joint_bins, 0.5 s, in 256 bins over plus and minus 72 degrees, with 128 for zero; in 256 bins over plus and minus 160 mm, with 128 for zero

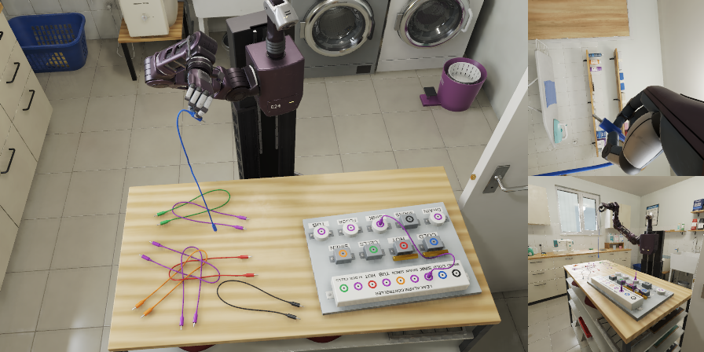R joints 164 56 -114 90 69 -74 4, 473 -371 599, 52 -64 -56, 84 26 48, 1, tips 15 29 90, 15 48 91, 5 38 53, -8 36 47, -18 35 42. Torso joints 673. Base. Camera 1308 -461 1427, -58 18 -79, 33 94 -3

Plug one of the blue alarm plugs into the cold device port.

135 145 129 164 118 117 135 0 128 128 128 128 128 128 128 128 128 128 128 128 128 128 128 128 128 128 128
